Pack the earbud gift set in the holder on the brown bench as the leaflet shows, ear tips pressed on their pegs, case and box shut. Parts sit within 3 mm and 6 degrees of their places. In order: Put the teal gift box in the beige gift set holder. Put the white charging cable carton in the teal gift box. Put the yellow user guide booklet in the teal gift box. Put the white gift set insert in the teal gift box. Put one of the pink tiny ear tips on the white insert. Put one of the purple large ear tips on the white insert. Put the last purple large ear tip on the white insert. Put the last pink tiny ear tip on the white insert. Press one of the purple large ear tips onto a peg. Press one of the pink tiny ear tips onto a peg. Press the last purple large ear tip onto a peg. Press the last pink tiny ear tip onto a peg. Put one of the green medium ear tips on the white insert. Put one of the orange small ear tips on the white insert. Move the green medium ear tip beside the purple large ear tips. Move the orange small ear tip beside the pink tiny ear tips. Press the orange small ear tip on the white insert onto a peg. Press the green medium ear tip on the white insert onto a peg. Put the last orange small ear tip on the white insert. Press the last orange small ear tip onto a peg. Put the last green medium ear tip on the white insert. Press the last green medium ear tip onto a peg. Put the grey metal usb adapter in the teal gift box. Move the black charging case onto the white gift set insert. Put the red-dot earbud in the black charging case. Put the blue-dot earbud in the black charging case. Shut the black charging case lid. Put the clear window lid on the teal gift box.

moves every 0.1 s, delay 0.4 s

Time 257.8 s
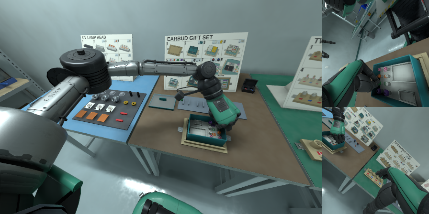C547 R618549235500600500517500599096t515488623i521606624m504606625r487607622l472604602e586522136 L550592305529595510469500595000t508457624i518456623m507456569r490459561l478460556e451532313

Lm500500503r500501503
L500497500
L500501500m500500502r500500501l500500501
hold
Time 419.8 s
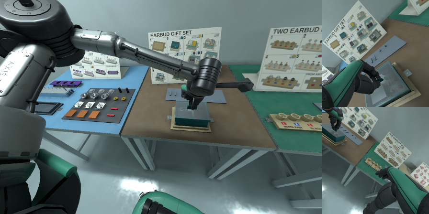C547 R618548234500600500516500599096t515488623i521606624m504606625r487607622l472604602e585522136 L527583325495600501487500401000t516460624i524446625m507446625r490457555l478458551e445511309

L501502500
L501503501
hold
hold
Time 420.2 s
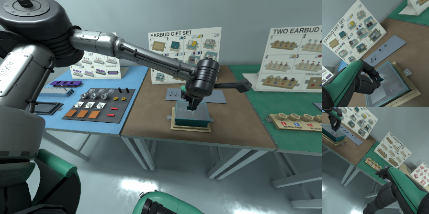C547 R618548234500600500517500599096t515488623i521606624m504606625r487607622l472604602e586522136 L527584325496600500487499401000t516460624i524446625m507445625r490457555l478458551e444511309

Lt502489496i498505498m499504498
Lt500496499i499502500m500501500
Lt500501500i500499500m500499500
Lt500501500i501499500m500499500
Lt500501500i501498500m500498500
Lt500502500i500497500m500497500
Lt500505500i500494500m500494500r500501501l500501501
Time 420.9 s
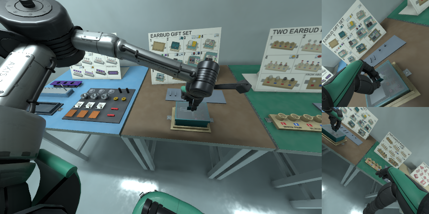C547 R618548234500600500516500599096t515488623i521606624m504606625r487607622l472604602e586522136 L528585325496600500487500401001t516462625i524446626m507445625r490457555l478458551e445511309

Lt500509500i500491500m500491500r500501502
Li500493500r500502506l501502505
Lr500501504l501501504
Lm499499500r500501506l501502504
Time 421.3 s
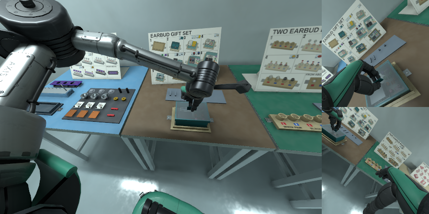C547 R618548234500600500516500599096t515488623i521606624m504606625r487607622l472604602e586522136 L528585325496600500487499401008t515465625i524442625m507441625r490457556l478459551e445511309

Lr500501505l500500504
hold
Lr500500502l500500502
Lr500500501
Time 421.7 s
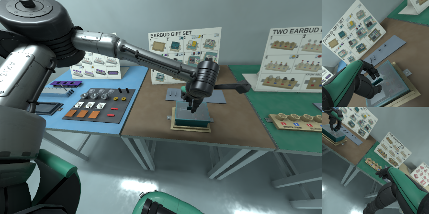C547 R618548234500600500516500599096t515488623i521606624m504606625r487607622l472604602e586522136 L528585325496600500487499401022t515472625i524435625m507434625r490459562l479461556e445511309

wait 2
L500494500
L499488500
L497481504
L494477508
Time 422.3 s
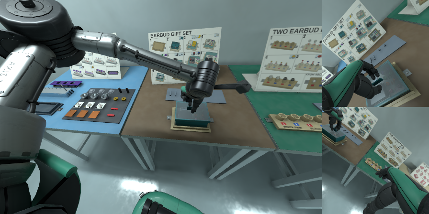C547 R618548234500600500516500599096t515488623i521606624m504606625r487607622l472604602e586522136 L528585325496600500487499401022t515472625i524435625m506434625r490460566l478461559e445511309

L492475511
L491476511e487491495
L492481509e491491495
L495487507
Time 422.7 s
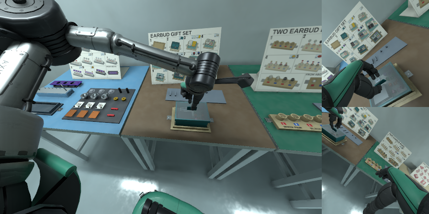C547 R618548234500600500516500599096t515488623i521606624m504606625r487607622l472604602e585522136 L526578326496600500487499401022t515472625i524435625m506434625r490460566l478461559e442509308

L497493504
hold
hold
hold
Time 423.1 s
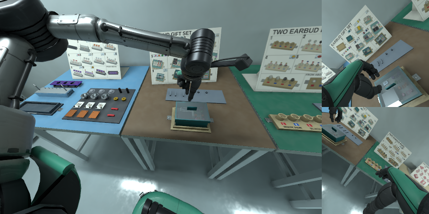C547 R618548234500600500517500599096t515488623i521606624m504606625r487607622l472604602e586522136 L524571330496600500487499401022t515472625i524435625m506434625r490460566l478461559e438506307

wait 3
L494500500
L486499501
L475498502500501500500
L467496502500503500500t500502500i499497500m500498500
L461492501500506500500t500508500i499492500m500492500
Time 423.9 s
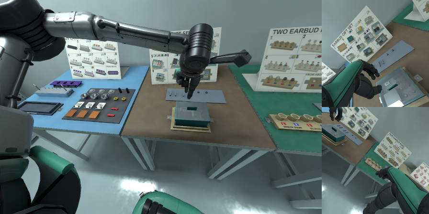C547 R618548234500600500516500599096t515488623i521606624m504606625r487607622l472604602e586522136 L523570330496600500487499401022t515472625i524435625m506434625r490460566l478461559e437506307

L458487498500509499500t500513500i500487500m500487500e449507481
L460482494500513499500i500489500m500489500e447509476
L465479491500516498500e449513473
L469480491499517499500
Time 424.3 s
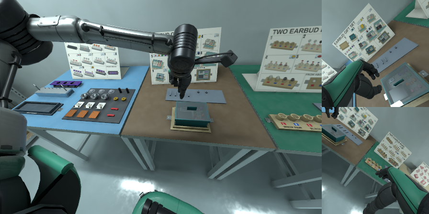C547 R618548234500600500516500599096t515488623i521606624m504606625r487607622l472604602e585522136 L514569331496600500486499401023t515472625i524434625m506434625r490460566l478461559e428507305

L472481493500515499500
L476484494500513499500
L481487495499510499500
L486490496499508500500
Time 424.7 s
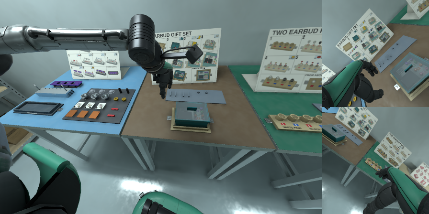C547 R618548235500600500516500599096t515488623i521606624m504606625r487607622l472604602e586522136 L497562329499600501466500406049t515485625i524421625m506421625r490460566l478461559e402514294

L491494497499505500500
L496497498
hold
L500499500500500500500
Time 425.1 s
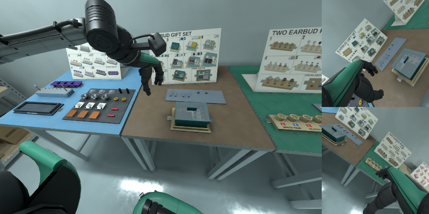C547 R618548235500600500516500599096t515488623i521606624m504606625r487607622l472604602e586522136 L488556326500600500450500413050t515485625i524421625m506421625r490460566l478461559e392520286

hold
hold
hold
hold
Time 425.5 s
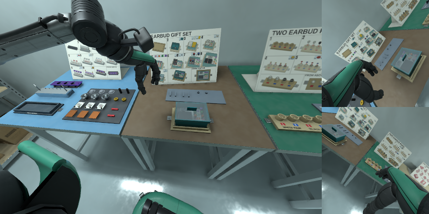C547 R618548235500600500516500599096t515488623i521606624m504606625r487607622l472604602e586522136 L486555326500600500447500415050t515485625i524421625m506421625r490460566l478461559e391521285

hold
hold
hold
hold
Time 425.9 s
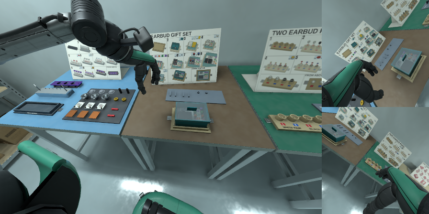C547 R618548235500600500516500599096t515488623i521606624m504606625r487607622l472604602e586522136 L486555326500600500447500415050t515485625i524421625m506421625r490460566l478461559e391521285

hold
hold
hold
hold
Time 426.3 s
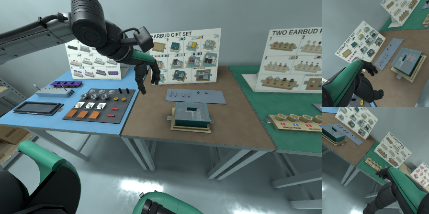C547 R618548235500600500517500599096t515488623i521606624m504606625r487607622l472604602e586522136 L486555326500600500447500415050t515485625i524421625m506421625r490460566l478461559e391521285

done
